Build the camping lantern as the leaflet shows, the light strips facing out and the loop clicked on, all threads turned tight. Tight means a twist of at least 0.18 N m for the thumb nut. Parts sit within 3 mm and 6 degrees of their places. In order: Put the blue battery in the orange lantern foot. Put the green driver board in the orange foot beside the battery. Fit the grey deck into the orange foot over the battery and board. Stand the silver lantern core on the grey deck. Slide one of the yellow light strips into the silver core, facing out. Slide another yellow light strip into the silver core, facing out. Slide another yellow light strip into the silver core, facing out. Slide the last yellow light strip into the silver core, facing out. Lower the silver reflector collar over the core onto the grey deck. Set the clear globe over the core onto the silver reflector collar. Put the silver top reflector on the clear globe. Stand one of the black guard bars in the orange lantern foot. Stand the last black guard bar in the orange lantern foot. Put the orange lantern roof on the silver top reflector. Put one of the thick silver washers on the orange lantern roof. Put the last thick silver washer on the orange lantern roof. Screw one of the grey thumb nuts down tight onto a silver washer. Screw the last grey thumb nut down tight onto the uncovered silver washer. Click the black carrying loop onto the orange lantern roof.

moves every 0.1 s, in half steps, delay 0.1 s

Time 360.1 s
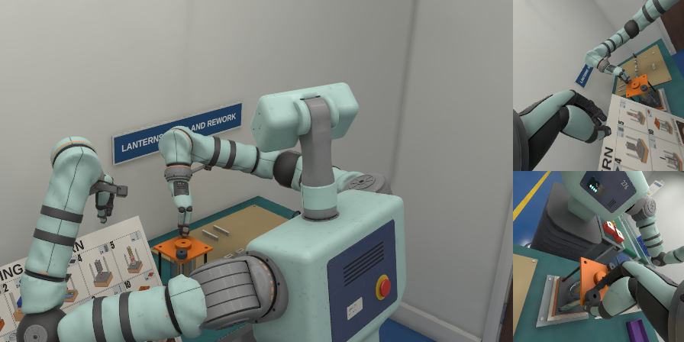C523 R470695626500600501494501400012t512521605i513555605m506538553e537672662 L436656565501598517495517402009t513471605i518450605m504450606e424680500

R501498498498614499500e558574508
R501496498498614499500
R501496498498606499500
R503496499497564501500
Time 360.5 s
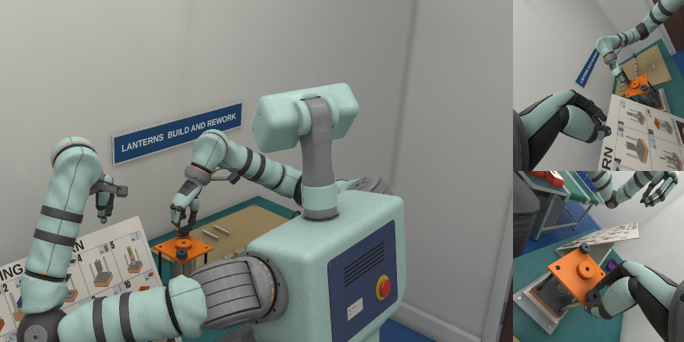C523 R470695626500600501427500431012t511522604i513555606m506538553e546683663 L436657565501599517495517402009t513471605i518450605m504450606e424680500

R503496499497522501500
hold
hold
R503498499500492500500t502507499i501494499
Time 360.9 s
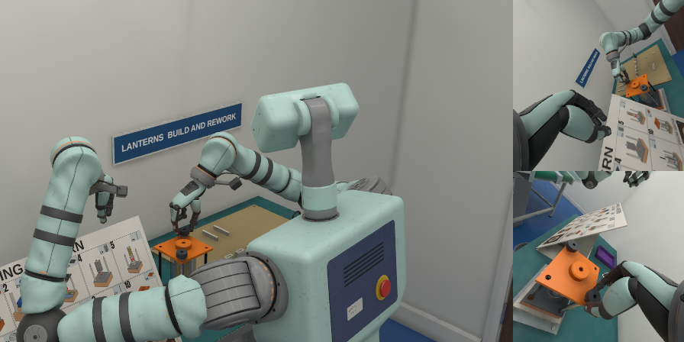C523 R470695626499600500416499447012t511522604i513555606m506538553e549685663 L436657565501599517495517402009t513471605i518450605m504450606e424680500

R503496499500484500500t500502500i500498500
R501496498500470500500t500499500i500501500
R501498498502452501500t499499500
R503498499503424499500t499498500i500502500
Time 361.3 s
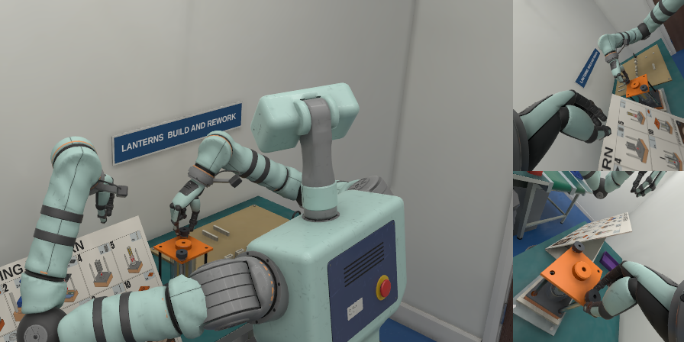C523 R470695626499600500430499428015t512520605i512556606m506538553e547683663 L436656565501599517495517402009t513471605i518450605m504450606e424680500

R503498499501398498500t499498500i500503500e450452494
R501496498500388500500t499496500i500504500
R501496498499386502500t500498500i500504500m500499503
R503496499502386501500t501499500m500500505
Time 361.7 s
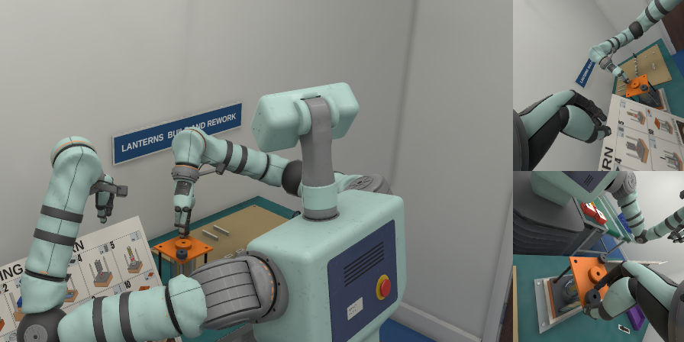C523 R470695626500600500505500400020t511517605i512560606m506538554e535669661 L436657565501599517495517402009t513471605i518450605m504450606e424680500

R504496500502386501500t501501500i500501500
R503496499501386503500m499500505
R503496499501386503500t501501500m499499504
R503496499502386501500m500500502
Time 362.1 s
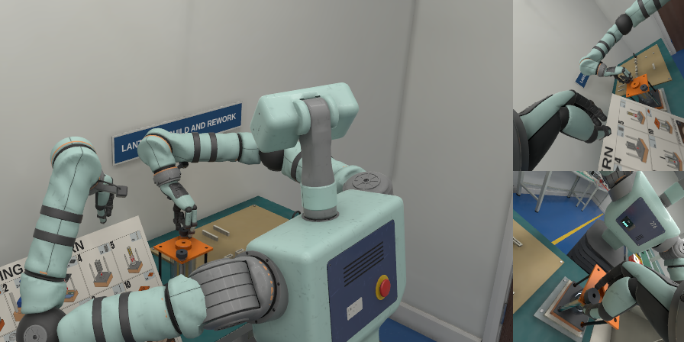C523 R470695626499600500580500439019t512518605i512561606m505537560e520649652 L436657565501599517495517402009t513471605i518450605m504450606e424680500

R503498499502386501500m500500502
R504498500502384501500
R506498501500384500500
R504498502500386500500e498456475
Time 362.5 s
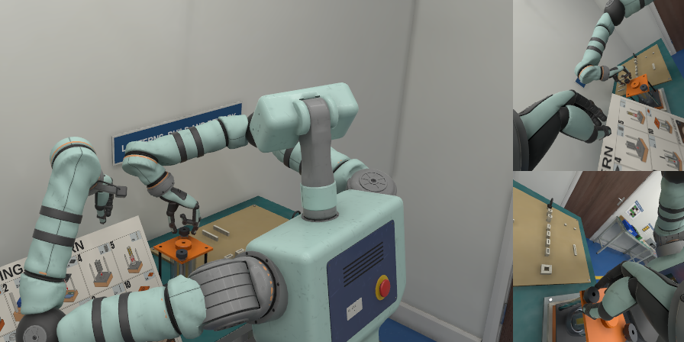C523 R470695626499600500598501522019t513518605i512562606m505537562e514633640 L436657565501598517495517402009t513471605i518450605m504450606e424680500

R504498502502386501500m500500501
R502498501502386501500
R502496501500386500500
R503496499500388500500e536478527
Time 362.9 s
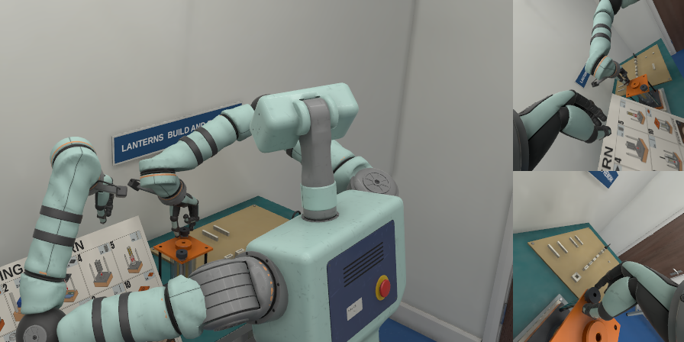C523 R470695626500600500545500589019t513518605i512562606m505537562e518624640 L436657565501598517495517402009t513471605i518450605m504450606e424680500

R503498499500388500500
R502498501500388500500
R502496501499388502500
R503496499499388502500
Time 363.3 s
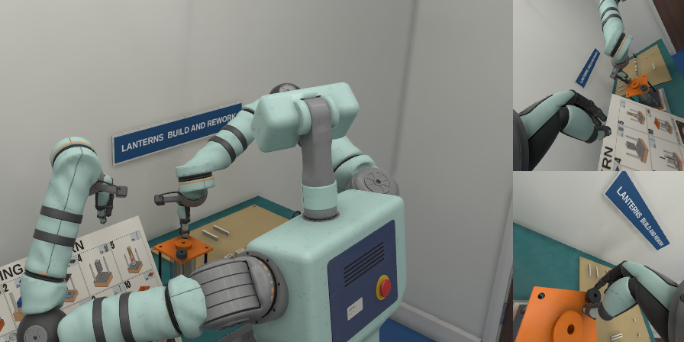C523 R470695626500600500461500592019t513518605i512562606m505537562e531621650 L436657565501598517495517402009t513471605i518450605m504450606e425680500

R504498500500396500500
R504498502500436500500
R502496501499478502500
R500498500
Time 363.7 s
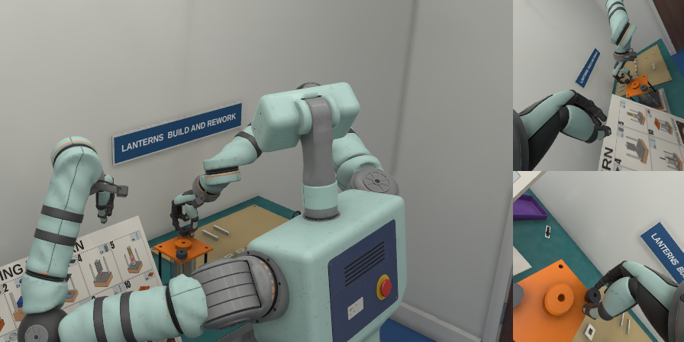C523 R470695626499600501420499561019t513518605i512562606m505537562e542623657 L436656565501599517495517402009t513471605i518450605m504450606e425680500

hold
hold
hold
hold
R504498502
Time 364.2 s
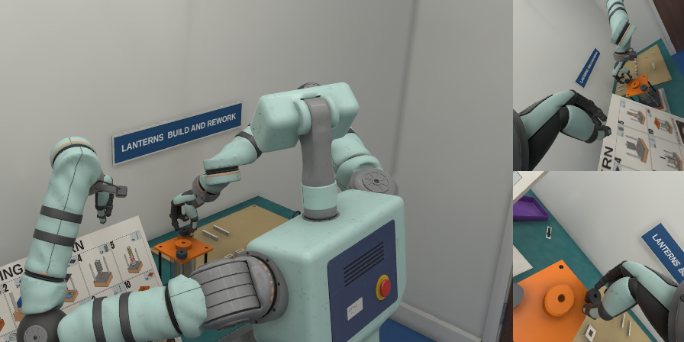C523 R470695626499600500421499561019t513518605i512562606m505537562e542623657 L436657565501598517495517402009t513471605i518450605m504450606e425680500

hold
hold
hold
R503496499500506500500t500506500i500492500
R503496499500512500500
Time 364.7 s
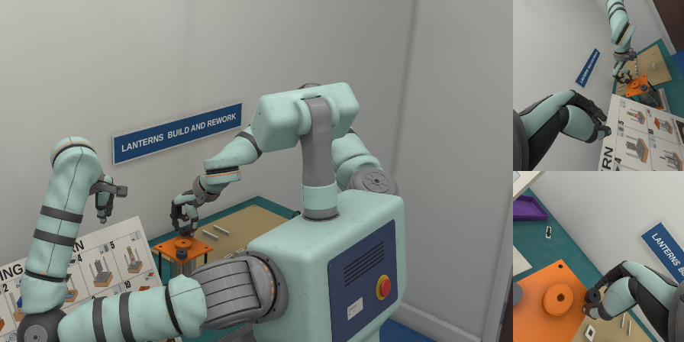C523 R470695626499600500421499562019t513518605i512561606m505537562e542623657 L436657565501599517495517402009t513471605i518450605m504450606e425680500

R503498499500510500500t500506499i501492499
R502498501500508500500t500502499
R503498499500510500500t500506499i501491498m500500499
R503496499500514500500t501510498i501489497m500500497
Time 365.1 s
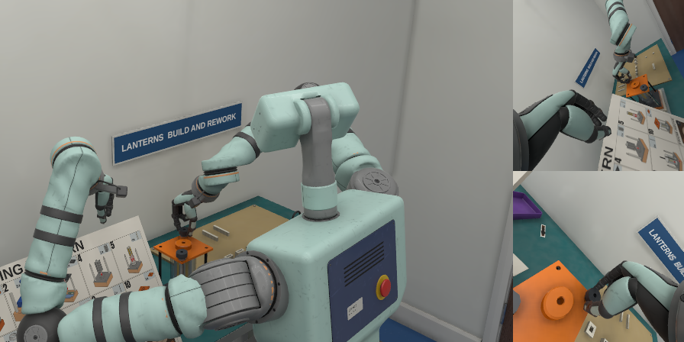C523 R470695627499600500426499568013t512521605i513556606m505537562e540623656 L436657565501599517495517402009t513471605i518450605m504450606e425680500

R503496499500530500500
R504498500500550500500m500500497
R503498499500578500500t502509498m500500497
R503498499500602500500
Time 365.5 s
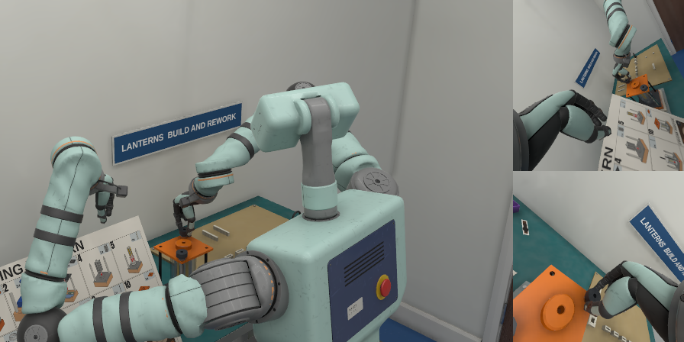C523 R470695627499600500444500583012t512522605i512555606m505537559e535621653 L436657565501599517495517402009t513471605i518450605m504450606e425680500

R503496499500610500500e432512451
R503496499500612500500m500500497
R503498499500612500500
R503498497500612500500
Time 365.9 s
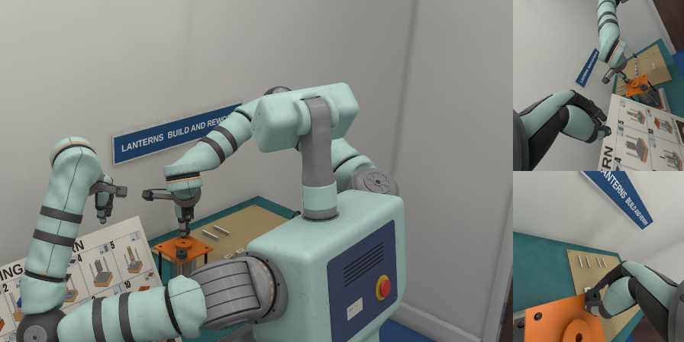C523 R470695627499600500532500595012t512522605i512555606m505537556e519624641 L436657565501599517495517402009t513471605i518450605m504450606e424680500

R503496497500612500500m500500498
R503498499500610500500e478546499
R503498499499610502500
R504498500497610501500
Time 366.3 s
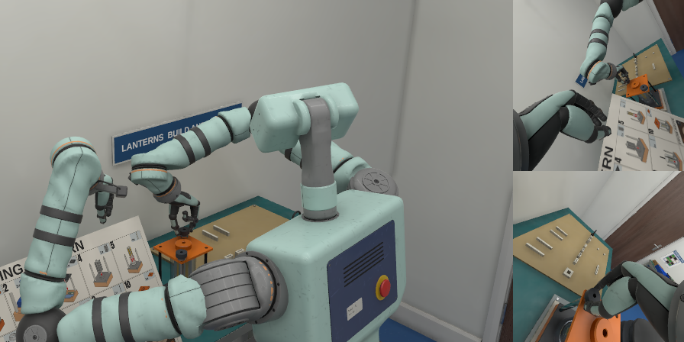C523 R470695626499600500593500538012t513522605i512555606m505537554e514633641 L436657565501599517495517402009t513471605i518450605m504450606e424680500

R504498500498610499500
R503498499500612500500
R503498499500612500500
R504498500500612500500e548594556
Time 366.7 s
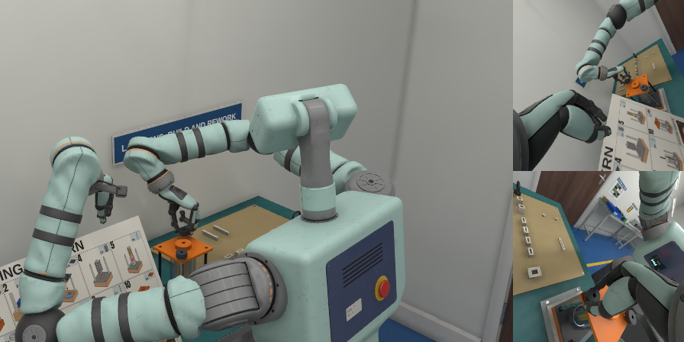C523 R470695626499600500594501465012t513522605i512555606m505537553e517643647 L436657565501598517495517402009t513471605i518450605m504450606e424680500

R504498500500610500500
R504498500500612500500
R503498499498614499500
R503498499497612501500
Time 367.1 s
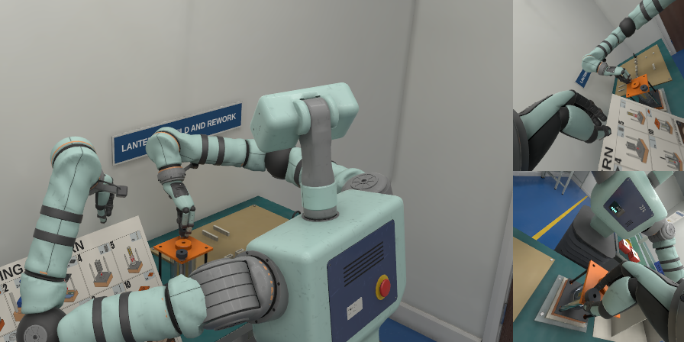C523 R470695626500600501525501403012t512522605i513555606m505537553e533668661 L436657565501598517495517402009t513471605i518450605m504450606e424680500

R503498499499612502500e563582514
R502498501500614500500
R501498498498612499500
R501496498497604501500
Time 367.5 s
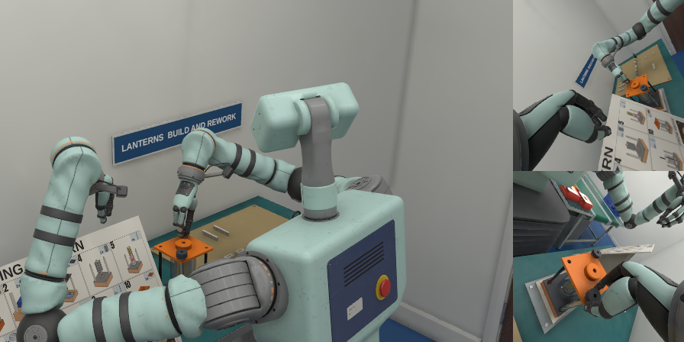C523 R470695626500600501443501418012t512522605i512555606m505537553e546683663 L436656565501598517495517402009t513471605i518450605m504450606e424680500

R503496499499564502500
R503498499500522500500
R501498498500504500500
hold
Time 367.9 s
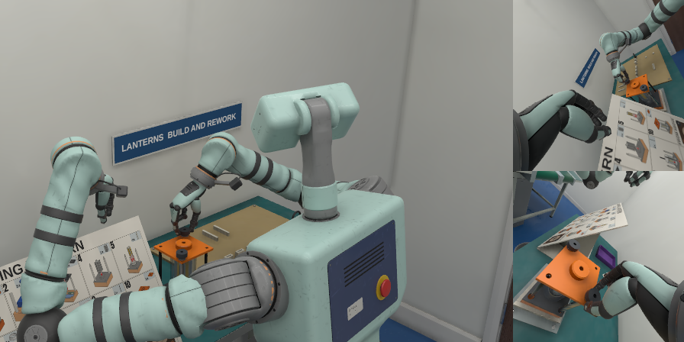C523 R470695626500600500415500447012t512522605i512555606m505537553e549685663 L436657565501599517495517402009t513471605i518450605m504450606e424680500

Rt502507498i501494498m500501499
R503496499500492500500t500502500i500498500m500500499
R503496499500484500500t500499500i500501500m500499500
R501498498502470501500t500499500i500501500m500499501
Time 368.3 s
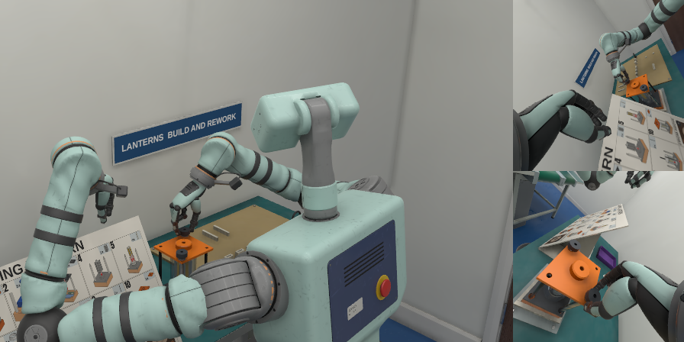C523 R470695626500600500419499442013t512521605i512556606m506537553e549685663 L436657565501599517495517402009t513471605i518450605m504450606e424680500

R501498498502452501500t500498500i500502500m500500501
R503498499500422500500t500498500i500502500e467474496
R503498499501398498500t500496500i500505500m500500501
R503496499500388500500t500498500i500504500m500500505
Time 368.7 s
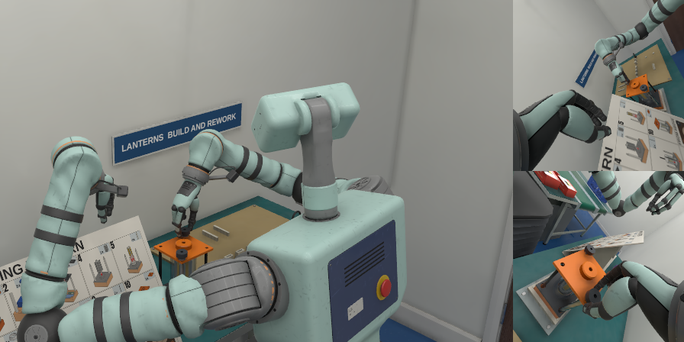C523 R470695626500600500463500407017t512518605i512559606m505537554e542678663 L436657565501599517495517402009t513471605i518450605m504450606e424680500

R503496499500384500500i500502500
R503496499501384503500t500501500m500500505
R503494499501386503500m500500504
R503496499502386501500m500499503
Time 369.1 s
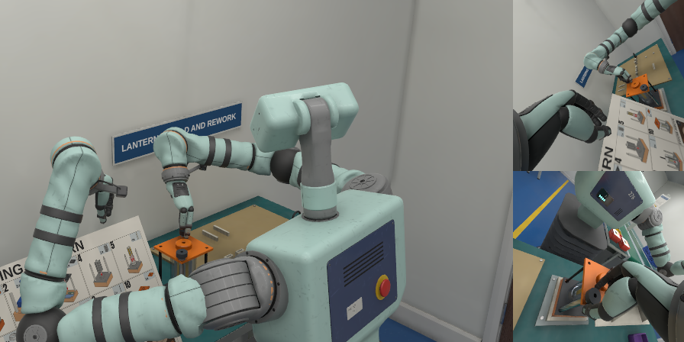C523 R470695626500600500548500412019t512517605i512561606m506537560e527659658 L436657565501599517495517402009t513471605i518450605m504450606e424680500

R503496499502384501500m500500502
R503496499501384503500
R503498499501384503500
R504498500502384501500m500500501
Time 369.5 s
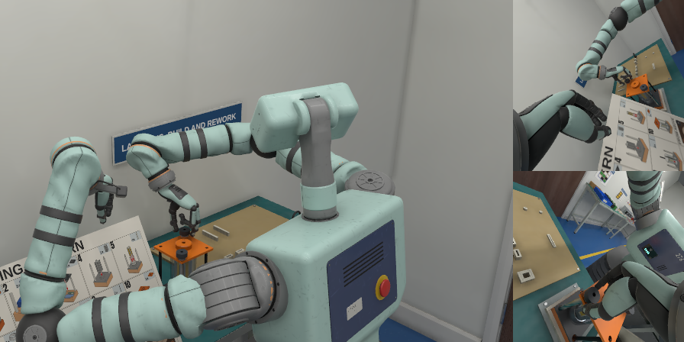C523 R470695626499600500598501480019t512518605i512561606m506536562e516639645 L436657565501599517495517402009t513471605i518450605m504450606e424680500

R504498502502384501500
R504498502500384500500e496456474
R504498500500386500500
R504498502502386501500
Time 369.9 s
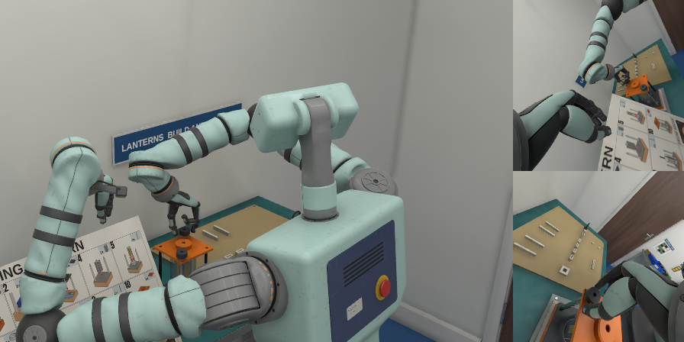C523 R470695626499600500577501563018t512518605i512561606m506536562e516628639 L436657565501598517495517402009t513471605i518450605m504450606e424680500

R502498501502386501500
R503496499500386500500e538478527
R503496499500386500500
R502498501500386500500
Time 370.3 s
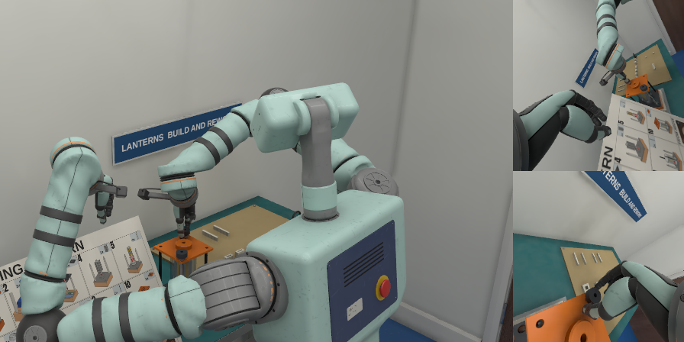C523 R470695626500600500499500600018t512518605i512561606m506536562e524622645 L436657565501598517495517402009t513471605i518450605m504450606e424680500

R502498501500388500500
R503498499499388502500
R503496499499394502500
R504496502499434502500
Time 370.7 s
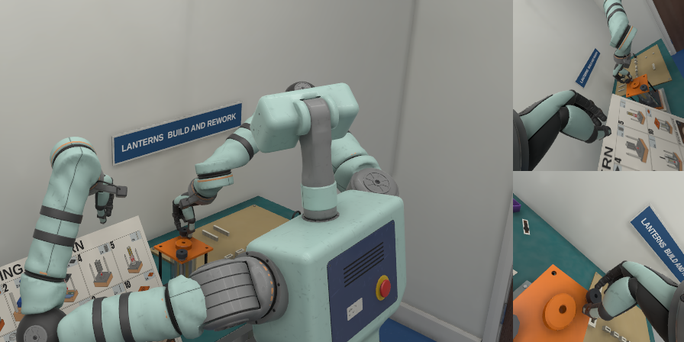C523 R470695626500600501431499572018t512518605i512561606m506536562e536622653 L436657565501598517495517402009t513471605i518450605m504450606e424680500

hold
R500498500
hold
hold
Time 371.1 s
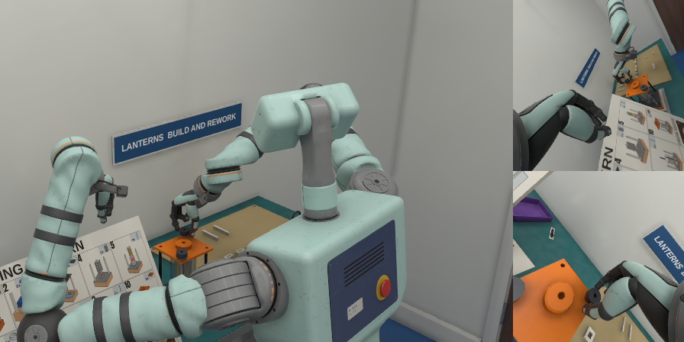C523 R470695626499600500418499558018t512518605i512561606m506536562e543624658 L436657565501598517495517402009t513471605i518450605m504450606e424680500

hold
R504498502500506500500t500507500i500493500
R503498499500512500500
R501496498500512500500i500492500
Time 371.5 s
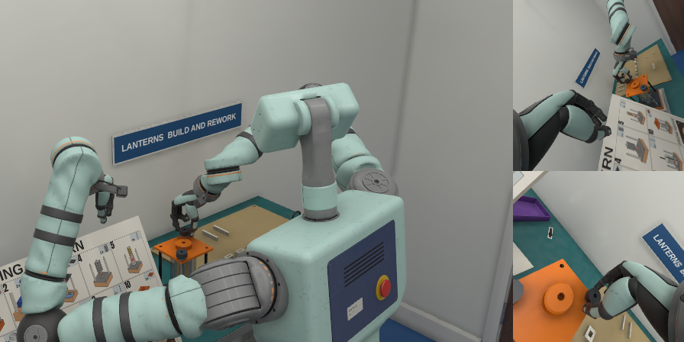C523 R470695627499600500421499561013t512521605i512557606m506536562e542623657 L436656565501599517495517402009t513471605i518450605m504450606e424680500

R501496498500508500500t501502499i501496499
R503498499500508500500t501507498i501493498m500500499
R503498499500514500500t502510497i502490497m500500497
R503496499500530500500
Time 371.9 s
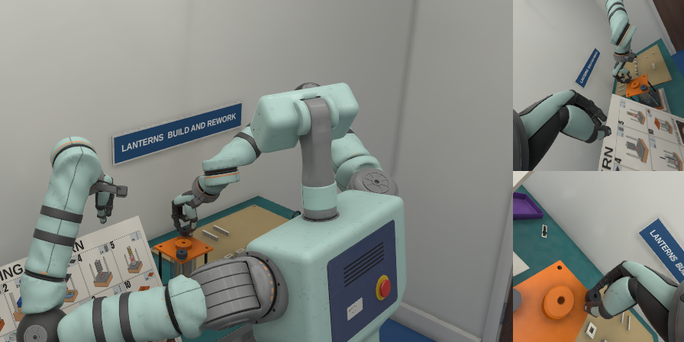C523 R470695627499600500426499568012t512522605i513555606m506536561e540623656 L436657565501599517495517402009t513471605i518450605m504450606e424680500

R503496499500550500500m500500497
R503496499500578500500m500500497
R503498499498602499500e429504452
R503496499500612500500
